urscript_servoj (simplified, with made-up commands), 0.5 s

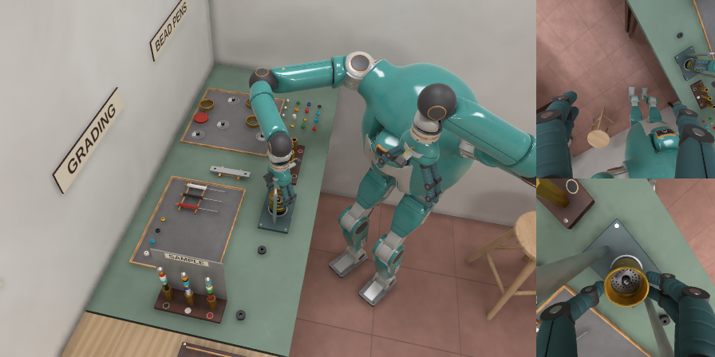R joints 91 57 -66 103 87 -90 -23, 489 -151 85, 0 0 -100, 2 100 0, 52, tips 0 -35 145, 12 35 147, -12 34 147. L joints 143 72 -80 87 -56 115 -36, 431 218 444, 0 0 -100, 0 -100 0, 126, tips 0 75 145, 12 -74 147, -12 -74 147. Torso joints 434. Base. Camera 1127 515 1222, -44 -49 -75, -76 65 2
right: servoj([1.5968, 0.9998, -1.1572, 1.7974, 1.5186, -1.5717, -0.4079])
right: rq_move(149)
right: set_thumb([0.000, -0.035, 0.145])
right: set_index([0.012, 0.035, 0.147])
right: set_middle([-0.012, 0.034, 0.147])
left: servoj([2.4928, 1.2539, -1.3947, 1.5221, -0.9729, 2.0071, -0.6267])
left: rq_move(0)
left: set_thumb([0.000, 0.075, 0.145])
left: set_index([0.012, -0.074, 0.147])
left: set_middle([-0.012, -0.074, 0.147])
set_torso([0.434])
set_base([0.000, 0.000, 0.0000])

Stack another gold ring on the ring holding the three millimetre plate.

right: servoj([1.5928, 0.9983, -1.1587, 1.7961, 1.5135, -1.5673, -0.4093])
right: rq_move(128)
right: set_thumb([0.000, -0.041, 0.146])
right: set_index([0.012, 0.040, 0.147])
right: set_middle([-0.012, 0.040, 0.147])
